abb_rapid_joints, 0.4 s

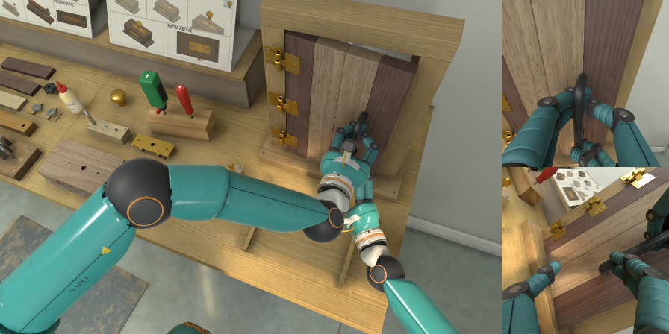R joints 51 64 -50 107 116 16 -21, 612 -143 969, 79 61 2, 27 -38 88, 74, tips 0 -46 146, 12 43 146, -12 48 147. L joints 142 5 -124 75 -134 63 38, 653 -162 1092, 98 -7 -16, -7 -100 -1, 0, tips 0 -3 141, 12 -1 145, -12 -3 146. Torso joints 446. Base. Camera 179 -178 1714, 44 27 -86, 38 -92 -10
T_ROB_R: MoveAbsJ [50.6,64.5,-50.4,106.9,116.1,16.4,-21.4], vmax, fine, tool0;
T_ROB_R: g_MoveTo 74.1;
T_ROB_R: Set_thumb [0.0,-45.7,145.9];
T_ROB_R: Set_index [11.5,43.2,146.4];
T_ROB_R: Set_middle [-11.5,47.7,146.5];
T_ROB_L: MoveAbsJ [142.2,4.9,-124.4,75.5,-134.0,63.2,38.4], vmax, fine, tool0;
T_ROB_L: g_MoveTo 0.0;
T_ROB_L: Set_thumb [0.0,-2.7,141.0];
T_ROB_L: Set_index [11.5,-0.9,144.6];
T_ROB_L: Set_middle [-11.5,-3.2,145.9];
Set_torso [446.0];
Set_base [0.0,0.0,0.0];

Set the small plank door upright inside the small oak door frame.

T_ROB_R: MoveAbsJ [53.1,64.3,-51.9,105.8,118.2,14.8,-22.2], vmax, fine, tool0;
T_ROB_R: g_MoveTo 71.3;
T_ROB_R: Set_index [11.5,70.7,143.4];
T_ROB_R: Set_middle [-11.5,15.3,141.0];
T_ROB_L: MoveAbsJ [142.4,4.1,-123.7,74.7,-133.3,63.6,37.3], vmax, fine, tool0;
T_ROB_L: Set_thumb [0.0,-22.3,126.1];
T_ROB_L: Set_index [11.5,20.1,132.3];
T_ROB_L: Set_middle [-11.5,20.5,132.1];
Set_torso [446.9];
